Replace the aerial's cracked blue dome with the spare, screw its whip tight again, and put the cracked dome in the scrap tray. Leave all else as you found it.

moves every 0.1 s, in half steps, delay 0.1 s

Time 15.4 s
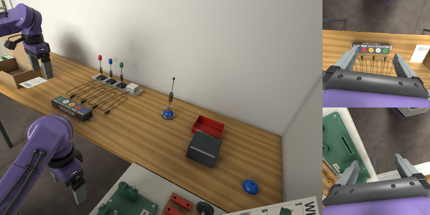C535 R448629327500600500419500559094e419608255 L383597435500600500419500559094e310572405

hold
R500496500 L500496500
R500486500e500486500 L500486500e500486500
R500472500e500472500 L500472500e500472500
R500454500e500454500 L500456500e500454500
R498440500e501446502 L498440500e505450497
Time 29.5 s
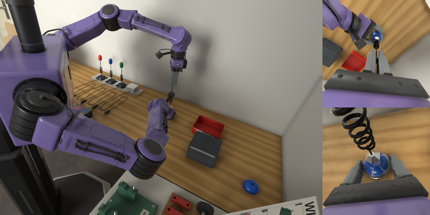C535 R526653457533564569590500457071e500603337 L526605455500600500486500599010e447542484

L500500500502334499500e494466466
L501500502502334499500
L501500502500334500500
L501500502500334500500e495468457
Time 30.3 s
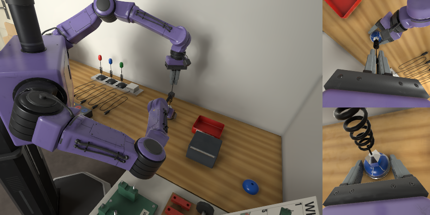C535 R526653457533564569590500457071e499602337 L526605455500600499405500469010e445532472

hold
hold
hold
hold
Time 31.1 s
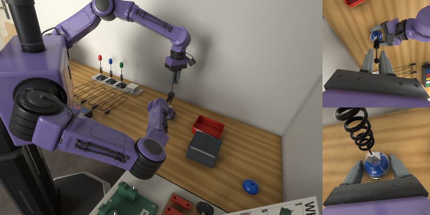C535 R526653457533564569590500457071e499603337 L526605456500600500410500457019e445531470

L500500500500662500500
L500500500500664500500
L500498500500666500500e507536542
L500500500500666500500
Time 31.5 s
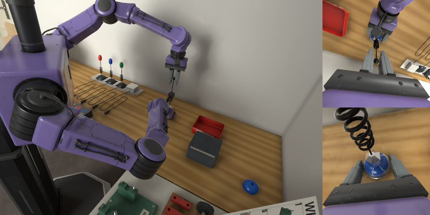C535 R526653457533564569590500457071e499603337 L526605455500600500412500548019e446536478

L500500500500666500500
L501500502500664500500e507540536
L500500500500664500500
L500500500500664500500e508544533
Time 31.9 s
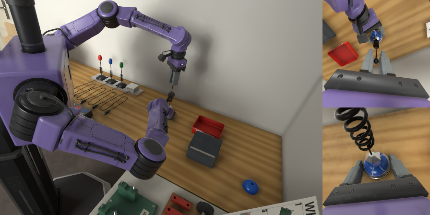C535 R526653457533564569590500457071e500603337 L526605455500600500471500596019e447540483

L500500500500666500500
L500500500500666500500e509544524
L501500502500666500500
L501500502500664500500e506548521
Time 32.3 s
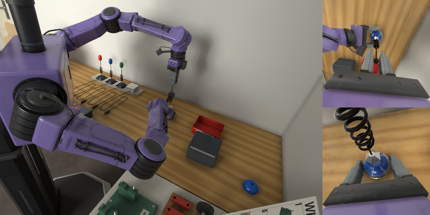C535 R526653457533564569590500457071e499603337 L526604455500600500555500584019e448547487

L500500500500664500500
L500500500500664500500
L500500500500666500500e505546513
L500500500500666500500
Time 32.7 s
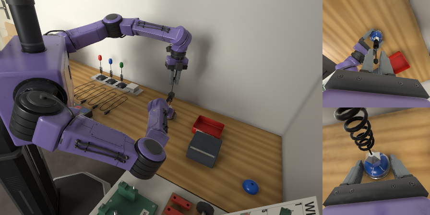C535 R526653457533564569590500457071e500603337 L526604456500600500599500512019e449553490

L500500500499666498500
L500500500499664498500e507546508
L500500500499664498500
L498502501500664500500e509548501
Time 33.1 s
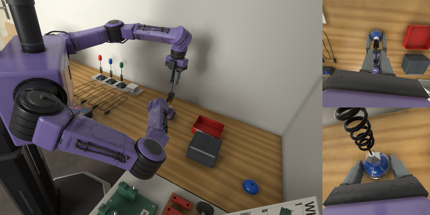C535 R526653457533564569590500457071e500603337 L526604456500600500573500432019e450560491

L500502500500666500500
L500502500500666500500e509550495
L500500500500666500500
L500500500500666500500
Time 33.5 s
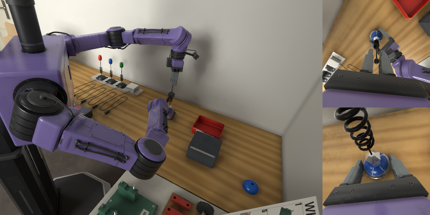C535 R526653457533564569590500457071e500603337 L526605456500600500494500400019e452567491

L500500500500666500500e509546490
L500500500500656500500
L500500500499616498500
L500500500500568500500
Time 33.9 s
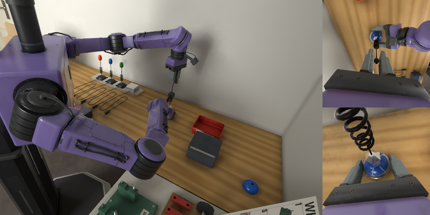C535 R526653457533564569590500457071e499603337 L526604455500600500420500440019e453574490

hold
L500500500500510500500
hold
hold
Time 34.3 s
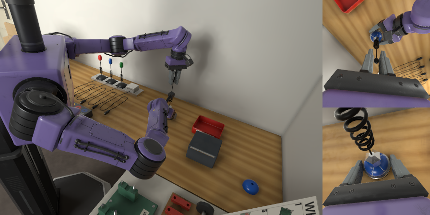C535 R526653457533564569590500457071e499602337 L526604455500600500406500466019e453576489

hold
L500500500500452500481e499492504
L500500500500402500500
L500500500500362500500
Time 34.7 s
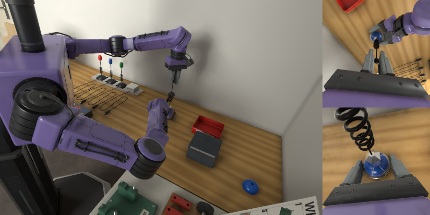C535 R526653457533564569590500457071e499603337 L526604455500600500413500450010e453575489

L500500500500344500500e491460512
L501500502500338500500
L501500502500334500500
L501500502500334500500e493456505
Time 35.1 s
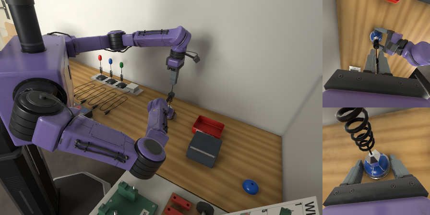C535 R526653457533564569590500457071e500603337 L526604455500600500468500405010e452570491

L501500502500334500500
L501500502501334502500e493458498
L501500502501334502500
L501500502501334502500e494458494
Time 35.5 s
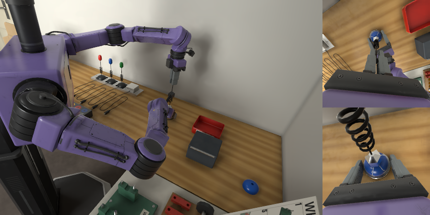C535 R526653457533565569590500457071e500602337 L526604455500600500552500415010e451563492

L501500502500334500500
L501500502500334500500
L501500502500334500500e492458490
L501500502500336500500
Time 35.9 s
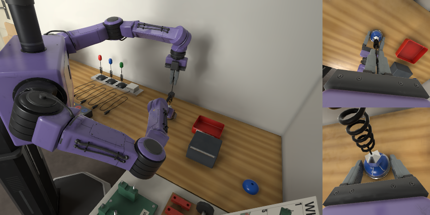C535 R526653457533564569590500457071e499602337 L526604455500600500599500486010e450556491

L501500502500336500500
L501500502501334502500e493460481
L501500502501334502500
L501500502500334500500
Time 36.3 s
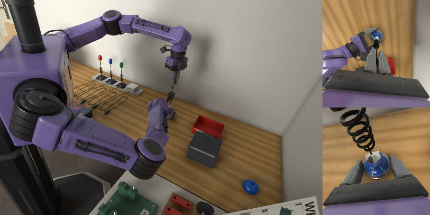C535 R526653457533564569590500457071e500603337 L526604455500600500575500567010e448549488

L501500502500334500500e493460475
L501500502500334500500
L501500502500334500500e492462473
L501500502500334500500
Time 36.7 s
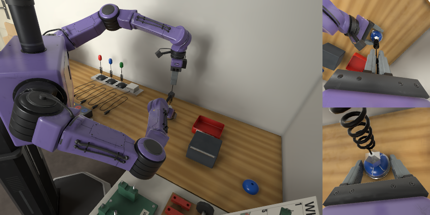C535 R526653457533564569590500457071e500603337 L526604455500600500497500600010e447543485

L501500502500334500500
L500500500500334500500e493464462
L501500502501336502500
L501500502501336502500
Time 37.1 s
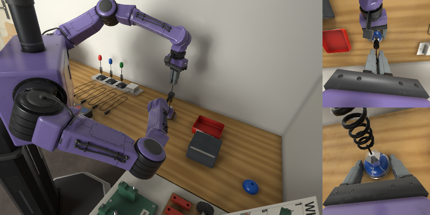C535 R526653457533564569590500457071e499603337 L526604455500600500421500561010e446537479

L501500502500336500500e495472455
L500500500502334499500
L500500500502342499500
L501500502500382500500
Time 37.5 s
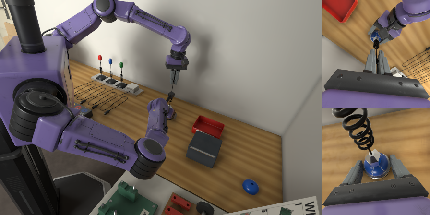C535 R526653457533564569590500457071e500603337 L526604455500600500402500479010e445533473

L501500502500430500500
hold
hold
hold
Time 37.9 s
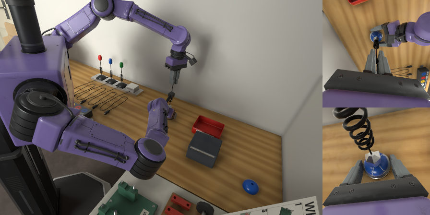C535 R526653457533564569590500457071e500603337 L526604455500600499418500442010e445530468

hold
L500500500502548499510
L500500500502598499509
L500500500500640500500e504518541
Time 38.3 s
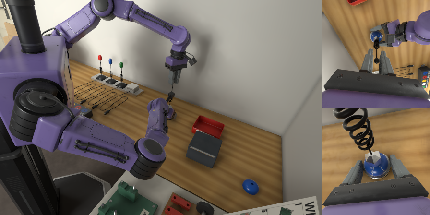C535 R526653457533564569590500457071e500603337 L526604455500600500410500457019e445531469

L500500500500656500500
L500500500500662500500
L500500500500664500500e506530547
L500500500500664500500
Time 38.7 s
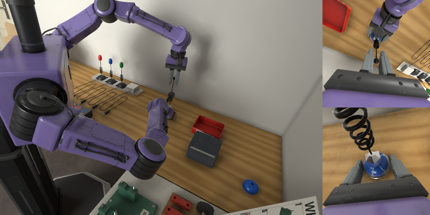C535 R526653457533564569590500457071e500603337 L526604455500600500404500528019e445533474

L501498502500664500500
L501498502500666500500e506538540
L500500500500666500500
L500500500500666500500
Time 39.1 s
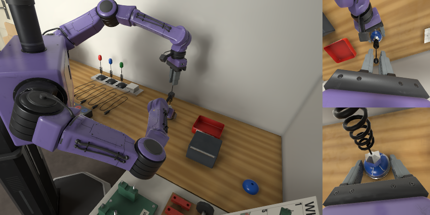C535 R526653457533564569590500457071e500603337 L526604455500600500471500596019e446539482

L500500500500664500500e508542533
L500500500500664500500
L501500502500664500500
L501500502500666500500e510544522
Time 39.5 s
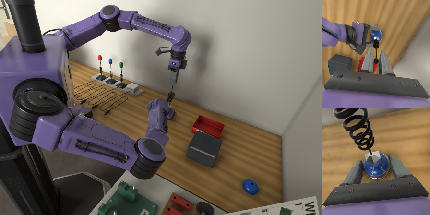C535 R526653457533564569590500457071e500603337 L526604455500600500545500589019e447544486

L501500502500666500500
L500500500500666500500e509546518
L500500500500664500500
L500500500500664500500e507548514
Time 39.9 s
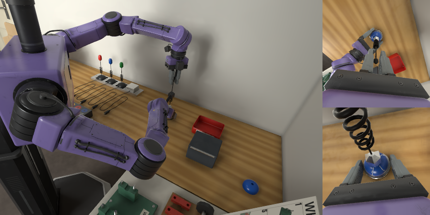C535 R526653457533564569590500457071e500603337 L526604456500600500597500523019e449550489

L500500500500664500500
L500500500500666500500
L500500500499666498500e509544507
L500500500499666498500
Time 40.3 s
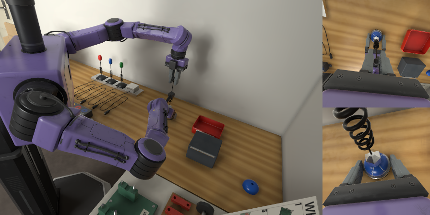C535 R526653457533564569590500457071e500603337 L526604456500600500580500440019e450557490

L500502500499666498500e508550506
L498500501500666500500
L498502501500664500500e508548499
L500500500500664500500
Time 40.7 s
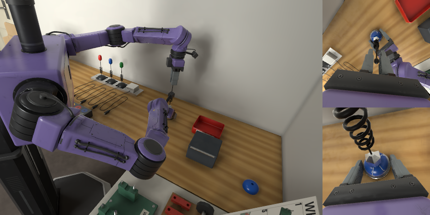C535 R526653457533564569590500457071e500603337 L526604456500600500505500400019e451564491

L500502500500664500500e508548493
L500500500500666500500
L500500500500658500500e509548488
L500500500500616500500
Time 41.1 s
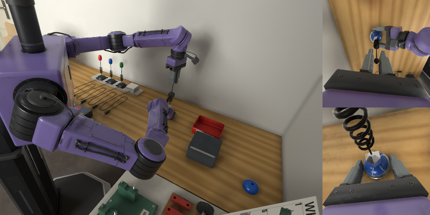C535 R526653457533564569590500457071e500603337 L526604455500600500427500432019e452571490

L500500500500570500500
hold
L500500500
hold
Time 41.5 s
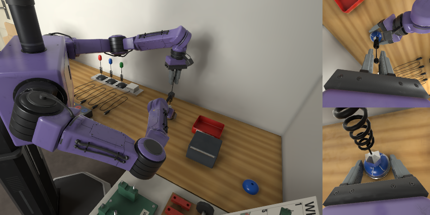C535 R526653457533564569590500457071e500603337 L526604455500600500406500467019e453575489

hold
L500500500500450500481
L500500500500402500500e496472508
L500498500500360500500
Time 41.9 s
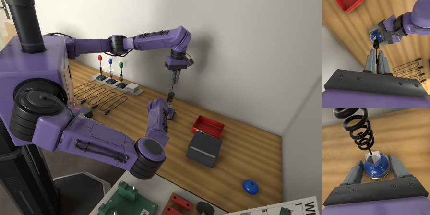C535 R526653457533564569590500457071e500603337 L526604455500600500409500458010e453575489

L500498500500344500500e493460509
L501498502500338500500
L501498502500336500500
L501498502500334500500e489454506
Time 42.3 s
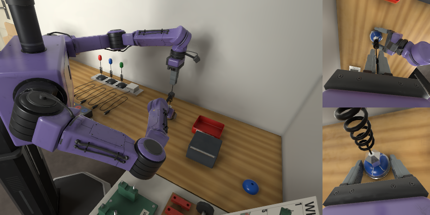C535 R526653457533564569590500457071e500603337 L526604455500600500468500405010e452569491

L501500502502334499500
L501500502500334500500e495456498
L501500502501334502500
L501498502500334500500e494458494
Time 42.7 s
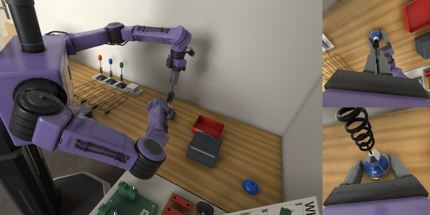C535 R526653457533564569590500457071e500603337 L526604455500600500552500415010e451562491

L501498502501334502500
L501498502501334502500e492458490
L500500500500334500500
L500500500500334500500e493458486
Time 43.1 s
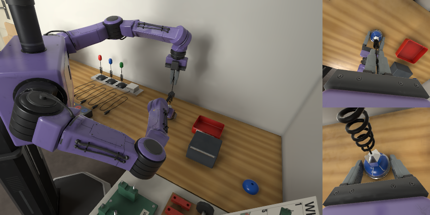C535 R526653457533565569590500457071e500603337 L526604455500600500599500485010e449555490

L498500501500334500500
L499498503500334500500e493458481
L499498503501334502500
L501498502501334502500e493460475
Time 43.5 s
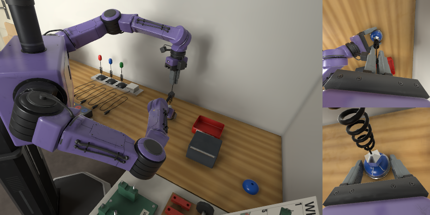C535 R526653457533564569591500457071e500603337 L526604455500600500567500575010e448547487

L501498502500336500500
L501498502500336500500
L501498502500336500500e493462469
L501498502500334500500
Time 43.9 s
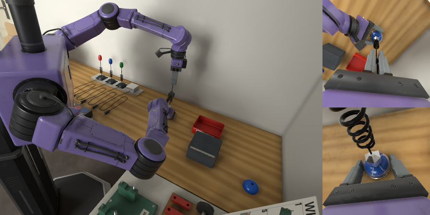C535 R526653457533564569590500457071e500603337 L526604455500600500497500600010e447542484

L501498502500334500500e493466464
L500498500500334500500
L500498500502334499500e494468460
L500498500501334502500
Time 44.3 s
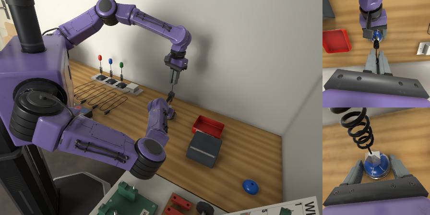C535 R526653457533564569590500457071e500603337 L526604455500600499415500553010e446535477

L501498502500334500500
L501498502500334500500e496474453
L501498502502342499500
L501498502502384499500
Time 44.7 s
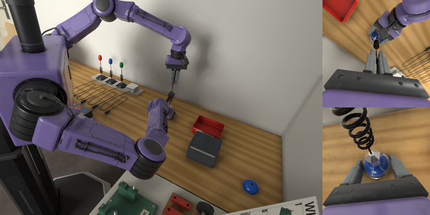C535 R526653457533564569590500457071e500603337 L526604455500600499402500479010e445532472

L501498502502430499500
hold
hold
hold
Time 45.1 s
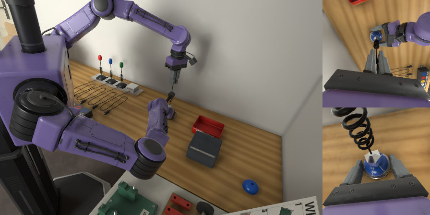C535 R526653457533564569590500457071e500603337 L526604456500600500418500442010e445530467

L500500500500500500500
L500500500500508500510
L500500500500548500509
L498500501500596500500e501512533
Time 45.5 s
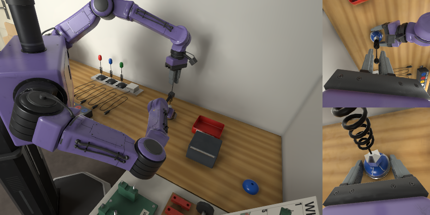C535 R526653457533564569590500457071e500603337 L526604456500600500418500443020e445530467

L498500501500636500500
L500500500500656500500
L500498500500662500500e505528549
L500500500500664500500
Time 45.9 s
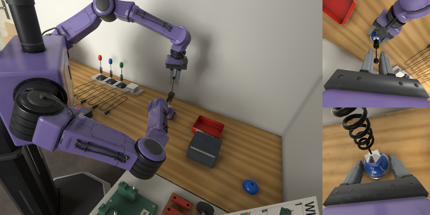C535 R526653457533564569590500457071e500603337 L526604456500600500400500507019e445532472

L500500500500664500500
L500500500500664500500e507536542
L500500500500664500500
L500500500500666500500
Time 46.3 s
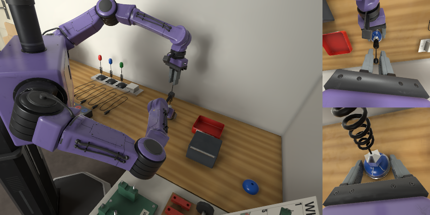C535 R526653457533564569590500457071e500603337 L526604455500600500450500587019e446538481

L501500502500666500500e508542535
L500500500500666500500
L500500500500664500500
L500500500500664500500e509542524
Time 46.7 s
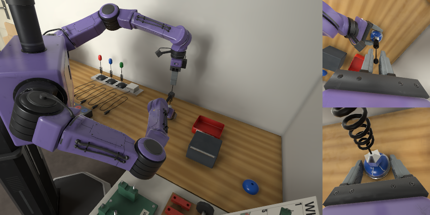C535 R526653457533564569590500457071e500603337 L526604456500600500525500597019e447543484

L500500500500664500500
L501500502500666500500e508546523
L501500502500666500500
L500500500500666500500e508546516
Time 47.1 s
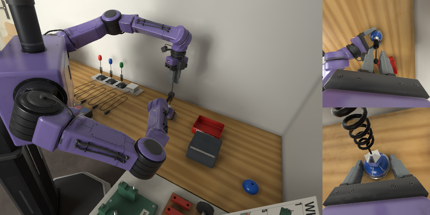C535 R526653457533564569590500457071e500603337 L526604456500600500590500543019e448549488

L500500500500664500500
L500500500500664500500e507548513
L500500500499664498500
L500500500499666498500
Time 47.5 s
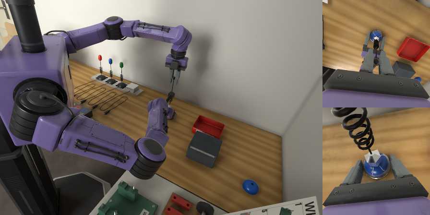C535 R526653457533564569590500457071e500603337 L526604456500600500591500459019e450555490

L500500500500666500500e508546504
L500500500500666500500
L500500500500666500500e510552499
L500500500500664500500
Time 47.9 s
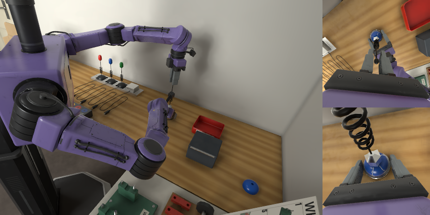C535 R526653457533564569590500457071e500603337 L526604456500600500516500401019e451564491

L500500500500664500500
L500500500500664500500e506546494
L500500500500666500500
L500502500500658500500
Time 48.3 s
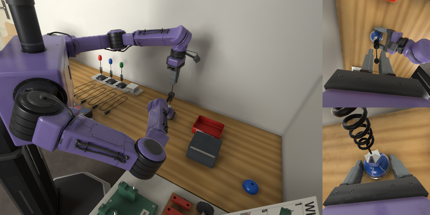C535 R526653457533564569590500457071e500603337 L526604455500600500443500418019e452569490

L501502502500618500500
Le502522495
hold
L498500501500510500500
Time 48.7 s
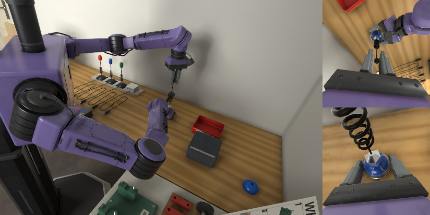C535 R526653457533564569590500457071e499603337 L526604456500600500407500464019e453574489

hold
hold
L500498500500452500481
L500500500500402500500e494474508
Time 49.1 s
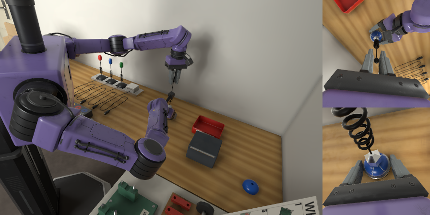C535 R526653457533564569590500457071e500603337 L526604456500600500406500466019e453575489

L500498500500360500500
L500500500500344500500e493460509
L500500500500338500500
L500500500500336500500e490458508
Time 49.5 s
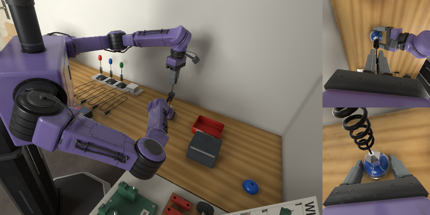C535 R526653457533564569590500457071e500603337 L526604455500600500448500414010e452570491

L501500502500334500500
L501500502500334500500e494454500
L501500502500334500500
L501500502500334500500e494456496
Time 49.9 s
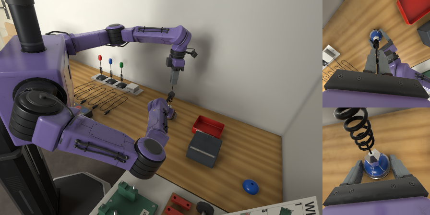C535 R526653457533564569590500457071e499602337 L525604455500600499532499405010e451563491

L501500502501334502500
L501500502501334502500e493462492
L501500502501334502500
L501500502501334502500
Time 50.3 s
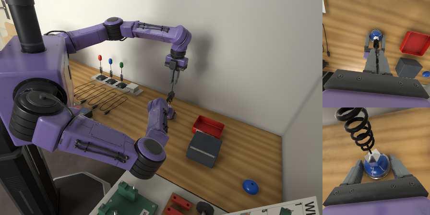C535 R526653457533564569590500457071e500603337 L526604455500600499593500464010e450556491

L501500502500334500500e493456486
L501500502500334500500
L501500502500334500500e491458482
L501500502500334500500
